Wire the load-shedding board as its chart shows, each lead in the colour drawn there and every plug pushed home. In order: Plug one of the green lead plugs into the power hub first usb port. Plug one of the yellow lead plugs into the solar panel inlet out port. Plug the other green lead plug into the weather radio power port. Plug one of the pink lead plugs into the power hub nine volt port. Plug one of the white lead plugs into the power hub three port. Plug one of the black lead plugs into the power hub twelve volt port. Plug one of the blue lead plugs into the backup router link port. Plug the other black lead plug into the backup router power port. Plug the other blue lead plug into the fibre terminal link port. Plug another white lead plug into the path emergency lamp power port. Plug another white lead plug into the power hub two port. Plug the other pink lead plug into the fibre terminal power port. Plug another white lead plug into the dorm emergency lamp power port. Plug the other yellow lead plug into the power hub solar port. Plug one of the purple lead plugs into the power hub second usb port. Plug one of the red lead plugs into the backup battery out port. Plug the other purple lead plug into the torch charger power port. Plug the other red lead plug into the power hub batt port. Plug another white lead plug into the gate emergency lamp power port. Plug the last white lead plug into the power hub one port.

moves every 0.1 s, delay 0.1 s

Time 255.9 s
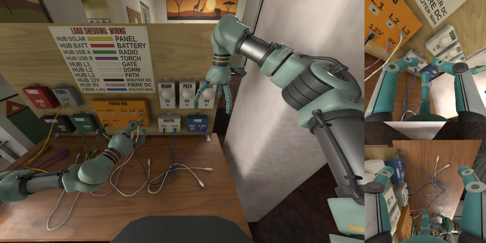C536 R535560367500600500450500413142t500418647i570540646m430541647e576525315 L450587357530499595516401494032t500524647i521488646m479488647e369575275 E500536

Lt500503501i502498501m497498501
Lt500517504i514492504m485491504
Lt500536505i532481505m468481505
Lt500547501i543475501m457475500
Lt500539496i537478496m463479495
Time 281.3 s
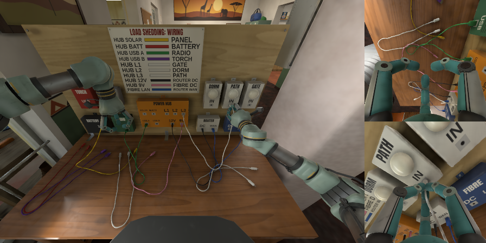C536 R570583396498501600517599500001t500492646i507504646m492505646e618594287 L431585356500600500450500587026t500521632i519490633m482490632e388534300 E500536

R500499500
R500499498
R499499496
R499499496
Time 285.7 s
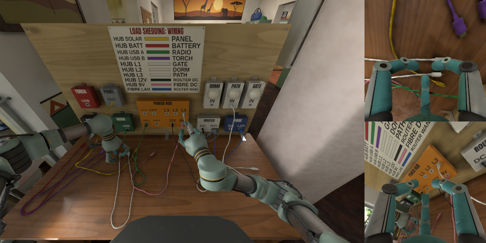C536 R506587357469501595517598505033t500476647i521512646m479512647e588614294 L410644360500600500425501566030t500523632i520489633m480489632e384567297 E500536

L516513522
R502499499 L518506527
L518501527
L515501524
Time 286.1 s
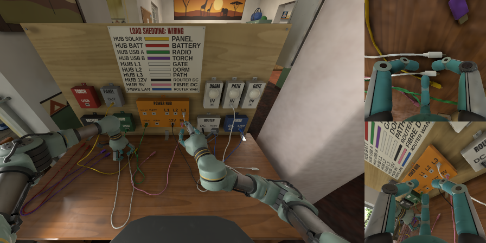C536 R506587357469501595517598505033t500476647i521512646m479512647e588614294 L415648368501600499425501566030t500523632i520489633m480489632e391570302 E500536

L509503512
L503506501
L499509496
L498509496
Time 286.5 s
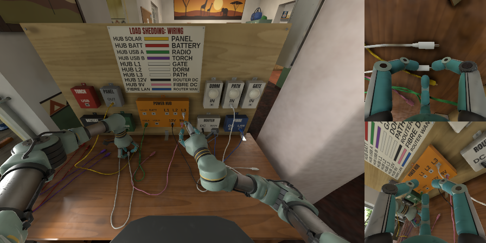C536 R506587357469501595517598505033t500476647i521512646m479512647e588614294 L418650372501600499425501567030t500523632i520489633m480489632e397572307 E500536

L500507498
hold
Lm498500502
Lt500494500i495503500m501502502
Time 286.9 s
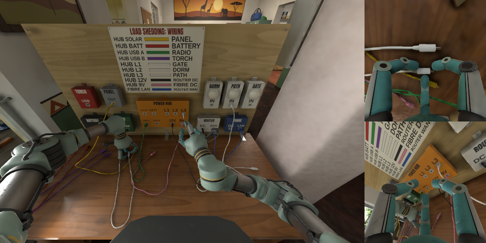C536 R506587358469501595517598505033t500476647i521512646m479512647e588614294 L417651372501600500425501567028t500523632i520489633m483489631e397573307 E500536

Lm501502502
Lm501502502
Lt500496500i495503499m501502502
Lt500497500i495503500m501502502
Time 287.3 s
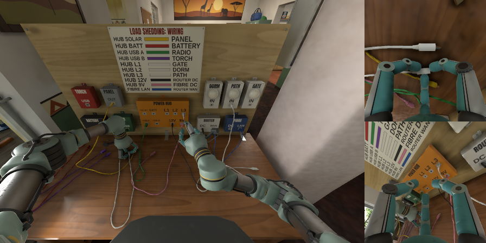C536 R506587358469501595517598505033t500476647i521512646m479512647e588614294 L417651372502600501425501567018t500517632i515492633m486490631e397573307 E500536

Lt500497500i495503500m501503502
Lt500496500i496502500m502503501
Lt500501500i499500499m498501501
Lt500498499i495502497m502503499
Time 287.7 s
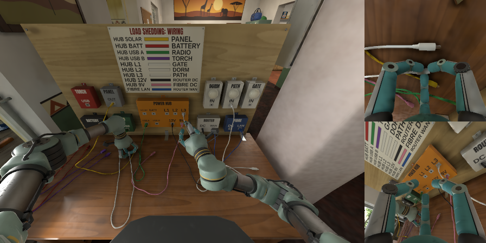C536 R506587358469501595517598505033t500476647i521512646m479512647e588614294 L417651372502600501425501567013t500514633i511494633m487490632e397573307 E500536

Lt500496497i493504495m505505497
hold
Lt500496498i493503496
Lt500495497i493502495m506506496
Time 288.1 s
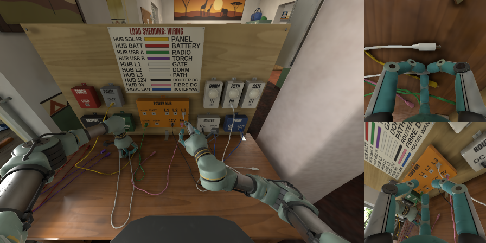C536 R506587358469501595517598505033t500476647i521512646m479512647e588614294 L417651372502600501425501567010t500513632i510497632m488490631e397573307 E500536

Li492502495m506507496
Lt500495497m507507496
Li491501495
Lt500495497m507508495
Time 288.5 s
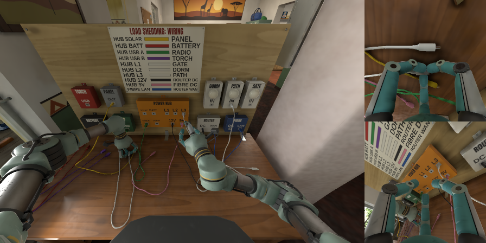C536 R506587358469501595517598505033t500476647i521512646m479512647e588614294 L417651372501600501425501567009t500512631i509499631m488489631e397573307 E500536

Lt500495497
Li492501495
hold
L500502498
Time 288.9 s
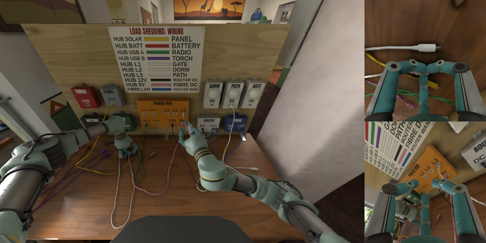C536 R506587358469501595517598505033t500476647i521512646m479512647e588614294 L417651372501600500425501567008t500512631i508499631m488489631e397573307 E500536

L500497498
L500490497
L497485492
L493481485t500496498i494499497m505507497
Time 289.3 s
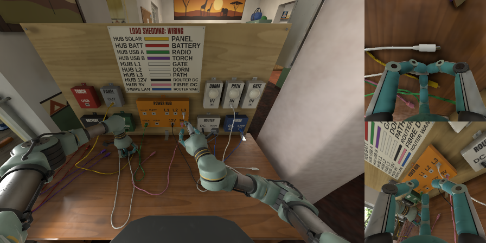C536 R506587357469501595517598505033t500476647i521512646m479512647e588614294 L417649371501600500425501567008t500512631i508500631m488489631e396572306 E500536

L487481475t500497498e475485484
L482480467
L484471469t500496498
L489456477500499500500
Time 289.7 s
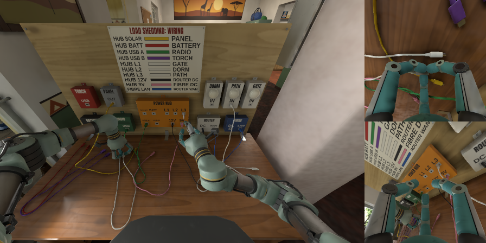C536 R506587357469501595517598505033t500476647i521512646m479512647e588614294 L412643362500600500425500566008t500512631i508499631m488489632e385566299 E500536

L501445487500498500500i493500496m507508496
L512440493499498500500t500495497i492501495m508508495
L527444496499498500500m508508494
R501499498 L539450497499498499500
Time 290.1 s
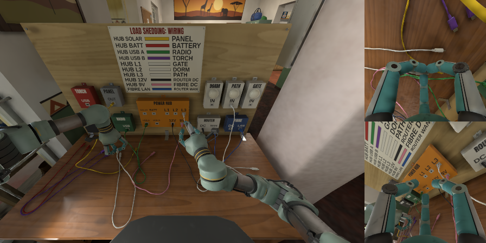C536 R506587357469501595517598505033t500476647i521512646m479512647e589614294 L414624359500600500424500565008t500512632i508500631m488489632e382556296 E500536

R494498495501499500500 L549458497499498499500i492500495m507508495
R486497490501498500500 L554463498499498500500t500496498i494499497m505507496
R474496483500496501500 L557468498500498500500e530476523
R465495477500495501500 L559470498500498500500e533476523
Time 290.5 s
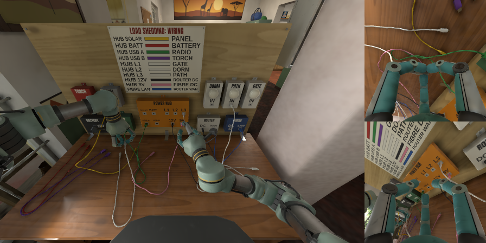C536 R502587355467500594517598506033t500476647i521512646m479512647e585615294 L432611359501600500422501563008t500512632i508499632m488489632e389547302 E500536

R456494472500494500500 L559471498500498499500e535476522
R451495470501493500500 L559471497500498499500
R451501474501494500500 L556472498500498499500
R456509480501495500500 L552474498
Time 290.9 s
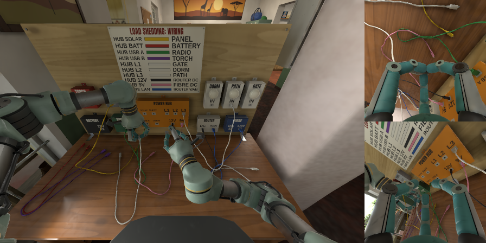C536 R485586346460500592516598507033t500476647i521512646m479512647e570619296 L452602358502600500421501561008t500512632i508499632m488489632e400539309 E500536

R466515488500497500500 L543478498
R476517494 L533483498500499500500
R487512498 L521489499
R494506499
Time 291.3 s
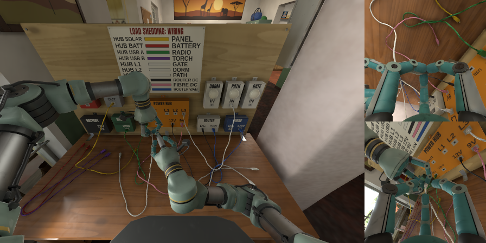C536 R476591343458500591516598508033t500476647i521512646m479512647e563622294 L463596358502600500420501560008t500512632i508499632m488489632e408535312 E500536

hold
hold
hold
hold
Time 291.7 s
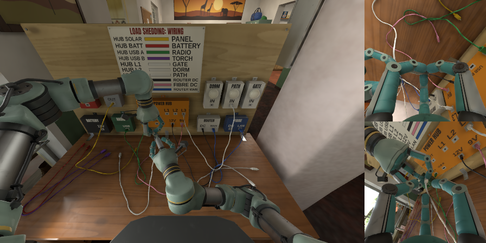C536 R475592343458500591516598508033t500476647i521512646m479512647e563622294 L465595358502600500420501560008t500512632i508499632m488489632e410534312 E500536

R496501504499501500500t500505500i497498500m504497500
R491503510497502499500
R487504514496502499500t500505500i497498500m504497500
R488503516497502498500t500504500i496498500m504498500
R490502515498501499500t500501499i499499499m502499499
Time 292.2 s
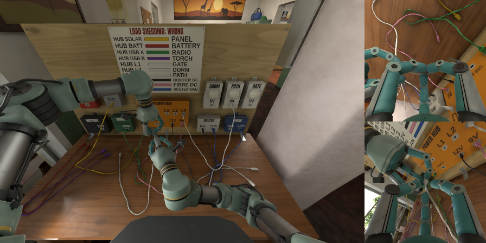C536 R472594346459502591516599505025t500481647i518511646m483510647e559622295 L465595358502600500420501560008t500512632i508499632m488489632e410534312 E500536

R493500513t500506497i492495496m509495496
R497500508t500502499i498499499m503498499
Rt500507498i492495497m509495496
Rt500511496i487493494m513493493
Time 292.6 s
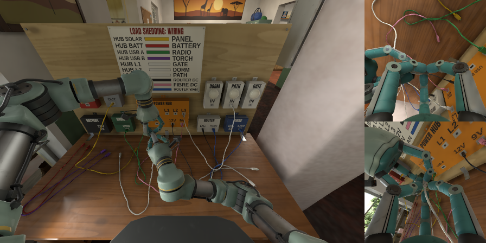C536 R469595351460504592517598503013t500485645i513507644m489506645e557620297 L465596358502600500420502560008t500512632i508499632m488489632e410534312 E500536

R501498499t500499502i502501502m499501502
Rt500494503i503502504m494504504
Rt500500501i500500501m501499500
Rt500510495i489494494m511493493
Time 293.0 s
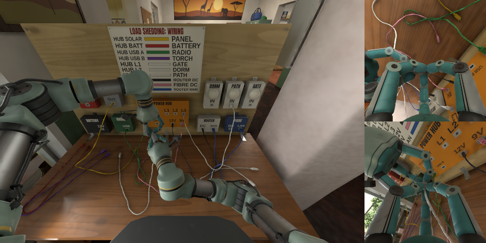C536 R469595351460504592517598503009t500487646i511506645m490506645e557620297 L465595358502600500420502560008t500512632i508499632m488489632e410534312 E500536

Rt500516492i483490488m519489488
Rt500498501i502501502m498501502
Rt500503499i496498499m504497498
Rt500509496i489494494m511493493
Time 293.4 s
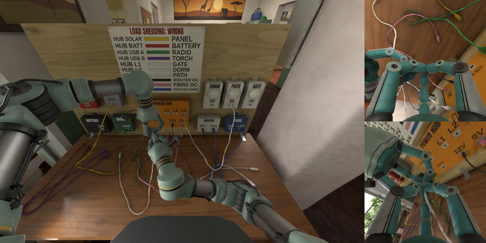C536 R469595351460504592517598503002t500490644i507504643m493504644e557620297 L465595358502600500420502560008t500512632i508499632m488489632e410534312 E500536

Rt500513493i484491489m516491489 L501499498
R499499501t500513493
R498499503
hold
Lt500495496i493499495m507507495
